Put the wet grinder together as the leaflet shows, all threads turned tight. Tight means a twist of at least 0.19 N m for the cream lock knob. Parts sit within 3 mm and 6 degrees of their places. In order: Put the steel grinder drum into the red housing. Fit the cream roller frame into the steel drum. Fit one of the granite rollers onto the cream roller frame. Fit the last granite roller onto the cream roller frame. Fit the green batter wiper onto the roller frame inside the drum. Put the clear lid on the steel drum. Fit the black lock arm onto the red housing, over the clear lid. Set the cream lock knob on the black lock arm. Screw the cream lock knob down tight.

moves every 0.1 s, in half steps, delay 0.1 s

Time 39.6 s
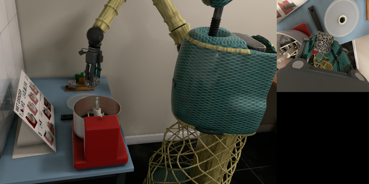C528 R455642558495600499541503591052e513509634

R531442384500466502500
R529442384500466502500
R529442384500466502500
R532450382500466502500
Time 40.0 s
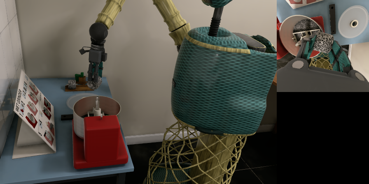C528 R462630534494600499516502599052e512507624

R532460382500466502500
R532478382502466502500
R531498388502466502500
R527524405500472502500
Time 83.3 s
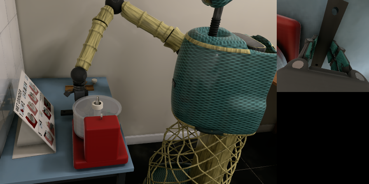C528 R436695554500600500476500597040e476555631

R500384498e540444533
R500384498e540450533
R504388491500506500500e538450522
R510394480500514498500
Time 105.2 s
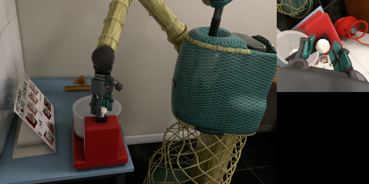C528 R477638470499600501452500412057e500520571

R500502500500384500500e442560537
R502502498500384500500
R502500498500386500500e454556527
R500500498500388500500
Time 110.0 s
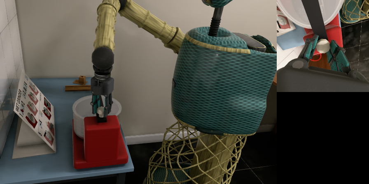C528 R477638470499600500591501458039e479544584

R502500500500612500500
R502500500502614500500e542446474
R502500500502616500500
R502500500500616500500e552442466
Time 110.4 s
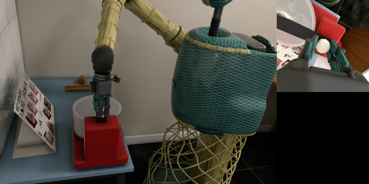C528 R477638470499600500528501404039e487532579

R502500500502618500500e557444460
R502500500502618500500
R502500500502618500500e567446452
R502500500502618500500
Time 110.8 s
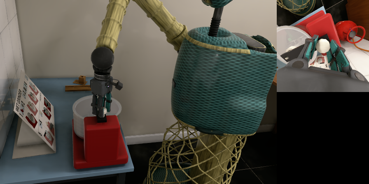C528 R477639470500600500444500417039e499520571

R502500500502616500500e570456445
R502500498502596500500
R502500498502572500500e547478460
R500500498502542500500
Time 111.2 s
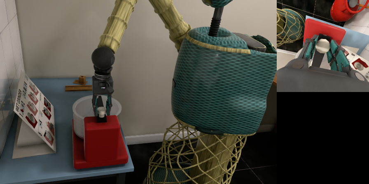C528 R477639470499600500401499485039e513511561

hold
R500500500500502500500
hold
R500500500500500500517
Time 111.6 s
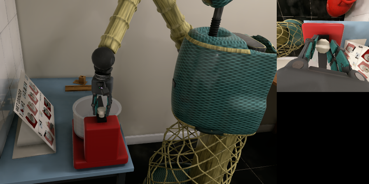C528 R477639470499600500400499504039e517509558

hold
hold
hold
R500500498500498500500
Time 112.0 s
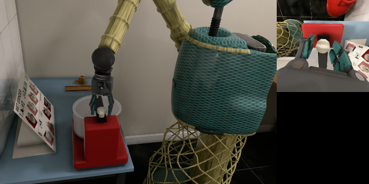C528 R477639470499600501400499504056e517509558

R500500500500480500500
R500500500500454500500
R500500502500424500500e449526541
R500500502500398500500
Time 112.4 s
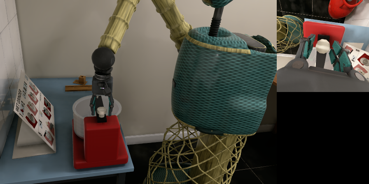C528 R477639470499600501401499487056e514511560

R500500500500386500500e428546553
R500500498500384500500
R498500500500384498500e432556545
R500500500500382498500e436560544
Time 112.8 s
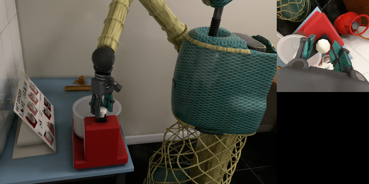C528 R477639470499600500441500419056e500519570

R500502500500382500500e441560539
R502502498500384500500
R502500498500386500500e454556527
R502500498500388500500
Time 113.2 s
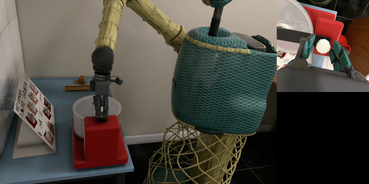C528 R477639470499600501525501403056e487532579

R500500500500388500500e461558523
R500500500500388500500
R500502498500390498500e468554518
R502500498500392498500e471552515
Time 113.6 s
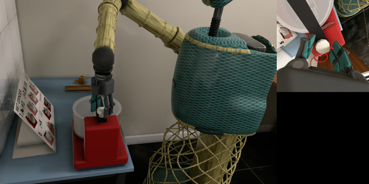C528 R477638470499600501589501455056e479544584

R502500500500392500500e473550513
R502500500500394500500
R502500500500394500500e480542510
R502500500500394500500
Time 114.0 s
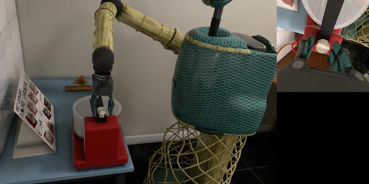C528 R478638470499600501594500533056e473554586

R500502500498394500500e482542509
R500500500498392498500e482544507
R502500500500392500500e485542505
R500500500500394500500
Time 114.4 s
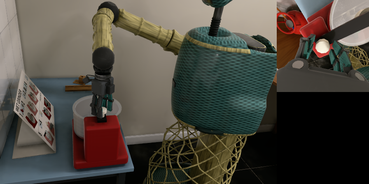C528 R478638470500600500542500591056e469564588

R502500500500394500500e489534502
R500500500500394500500e489536504
R500502500500396500500e490536500
R500500500500398500500
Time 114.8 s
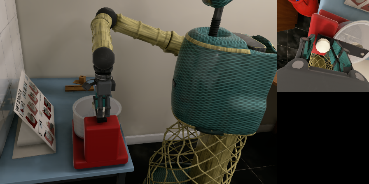C528 R478638470499600501464499593056e467571589

R500500500500398500500e492530500
R500500500500402500500
R500500500500416498500e494526499
R500500500500436500478
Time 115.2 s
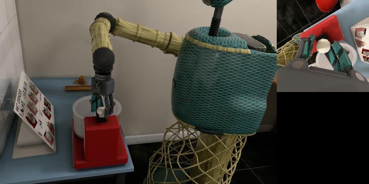C528 R478638470499600501410499543056e465577589

R500500500500464500500
hold
hold
R502500498500504500492
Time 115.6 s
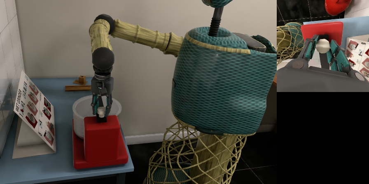C528 R477638470499600501401499513040e465579589

R502500498500526500492
R502500498500550500500e502492502
R502500500500574500500
R502500500500594500500e505478503
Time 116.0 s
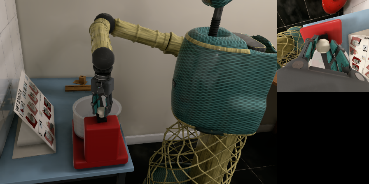C528 R477638470499600501405499532039e465578589

R502500500500602500500e506476499
R502500500500602500500e506476499
R502500500500604500500e509470498
R502500500502606500500e511466496
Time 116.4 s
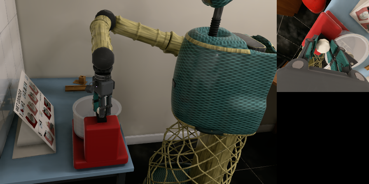C528 R478638470499600500450499587039e466573589

R502500500502606500500e511466494
R500500500502606500500e511466496
R500500500502608500500
R500500500502608500500e516458493
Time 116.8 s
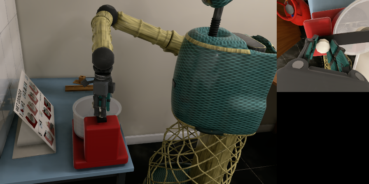C528 R478639470500600500527500596039e469566589

R500500500502606500500e516462491
R500500500502606500500e518460491
R500500500502608500500e519458487
R500500500502608500500
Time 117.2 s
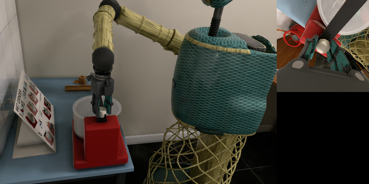C528 R477639469499600500588501548039e472557587

R500500502502606498500e523454486
R502500502502608498500e523458486
R502500502502610500500e527454485
R502500502502612500500
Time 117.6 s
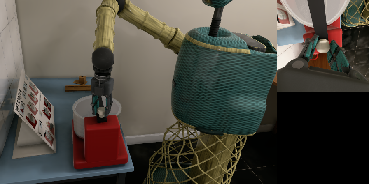C528 R477639469499600500595501469039e477547585

R502500502502612500500e535448478
R502500502502612500500
R502500502500612500500e542446474
R502500502502612500500
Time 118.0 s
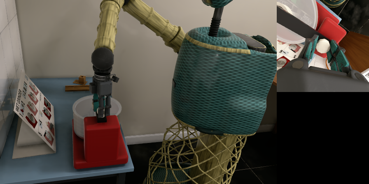C528 R477639470499600500541500409039e485536580

R502500500502614500500e549444467
R502500500502616500500
R502500500502618500500e562444457
R502500500502618500500
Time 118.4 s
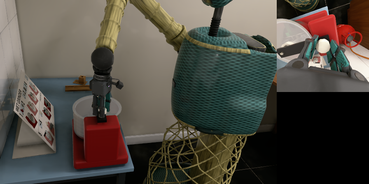C528 R477639470500600500458500409039e495524574

R502500500502618500500e569450449
R502500500502612500500
R502500500502590500500e556468454
R502500500502564500500
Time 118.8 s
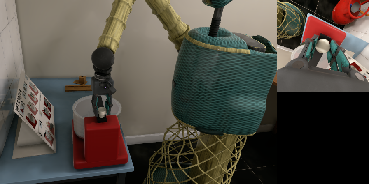C528 R477639470500600500403500474039e509513564

R500498500502532500500
R500498500502510500500
hold
hold
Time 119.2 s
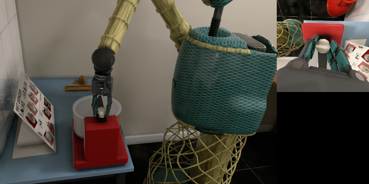C528 R477639470499600501400499504039e515510559

hold
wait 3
R500498500500500500517
hold
hold
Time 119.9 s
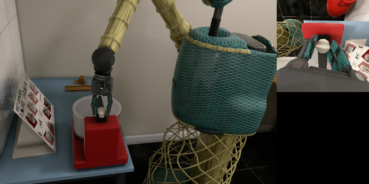C528 R477639470499600501400499504052e515510559

hold
R500500500500494500500
R500500500500472500500
R500500500500446500500e462520529
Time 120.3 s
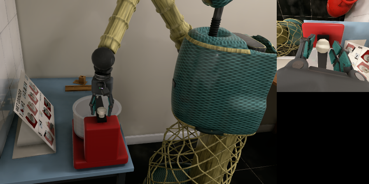C528 R477639470499600501400499499056e515510559

R500500500500416500500
R500502500500394500500e431544549
R500500500500384498500
R500500500500384498500e431554547
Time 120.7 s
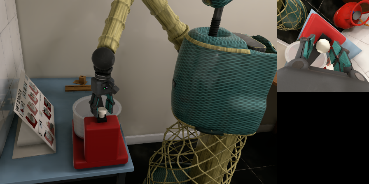C528 R477639470499600501422500437056e504516567

R500500500500384500500
R500502498500384500500e444558538
R500500498500384500500
R500502500500386498500e451560531
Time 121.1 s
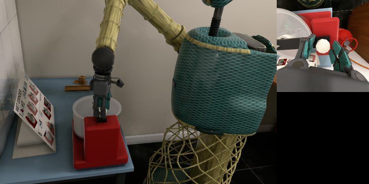C528 R477639470499600501498501400056e491528576

R502500500500388498500e454558527
R502500498500390500500e458556524
R502500498500390500500
R502502498500388500500e468554518
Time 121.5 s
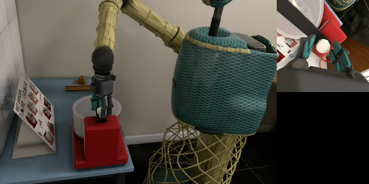C528 R477639470499600501573501432056e481540582

R500500500498390500500
R500500500500392498500e473550515
R502500500500394500500
R502502498500394500500e478546510
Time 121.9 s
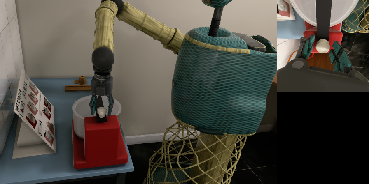C528 R477638470500600501600500508056e475551586

R502500500500394500500
R500500500500394500500e482544507
R502500500500392500500
R502500500500392500500e485540505
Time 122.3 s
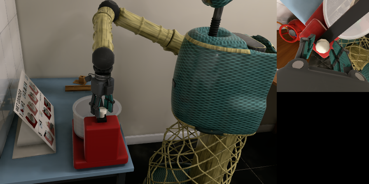C528 R478639470499600501564500577056e471560588

R500500500500394500500
R500502500500394498500e487538504
R500500500500394498500e487540504
R500500500498394500500e489536504
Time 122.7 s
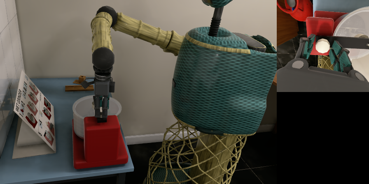C528 R478639470500600501489499599056e468568589

R500500500498396500500e491530502
R502500500500398500500e492532500
R500500500500398500500
R500500500500404500500e494526499
